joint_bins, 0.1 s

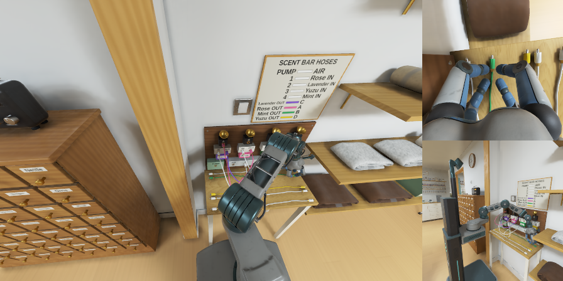R joints -12 62 62 65 16 39 172, 523 -433 40, -2 -30 -95, -60 77 -23, 27, tips 0 -23 158, 23 0 158, 0 23 158, -22 0 157. Torso joints 549. Base. Camera 23 154 809, 75 -8 -66, -11 -99 0

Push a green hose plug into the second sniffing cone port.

133 123 132 124 127 132 128 43 128 128 128 128 128 128 128 128 128 128 128 128 128 128 128 128
